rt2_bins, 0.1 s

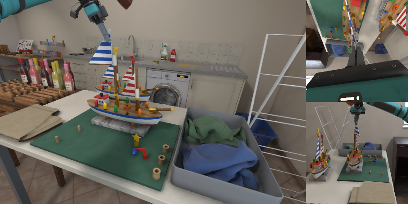R 835 104 434, 21 -37 -91, 87 50 0, 2. Base. Camera 276 -338 443, 86 33 -40, 38 -92 5

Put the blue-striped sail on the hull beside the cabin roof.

0 129 128 115 128 128 113 255 128 128 128
